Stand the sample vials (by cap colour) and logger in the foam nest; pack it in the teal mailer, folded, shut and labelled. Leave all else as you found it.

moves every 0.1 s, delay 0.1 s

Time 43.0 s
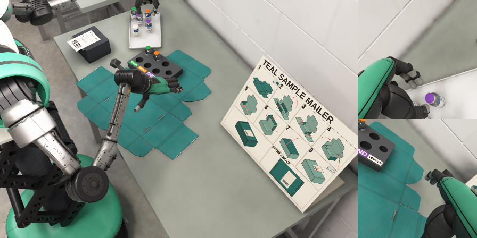C553 R481754463499600499576501565096t515464606i521630607m504630608r488631604l470623586e439727367 L467757590500600499405500469036t515479625i524427626m507428626r490459566l478461559e367723550

L500499499
hold
hold
L501513499
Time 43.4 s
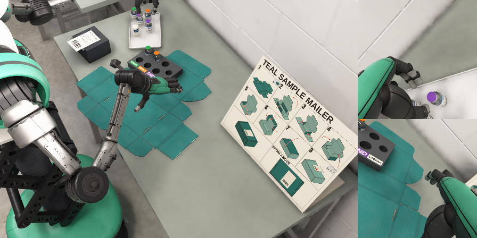C553 R481754462499600499576501565096t515464606i521630607m504630608r488631604l470623586e440727367 L467757590500600500405500469036t515479625i524427626m507428626r490459566l478461559e367723551

L503524499
L502527499
L501521500
L500512499
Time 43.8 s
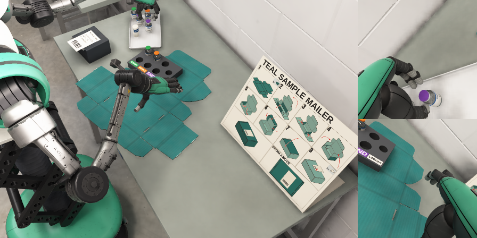C553 R481754462499600499576501565096t515464606i521630607m504630608r488631604l470623586e440727367 L468766589500600500405500469036t515479625i524427626m507428626r490459566l478461559e368724549

hold
hold
hold
Lt500497500i500504500m500504500
Lt500494500i500506500m500506500
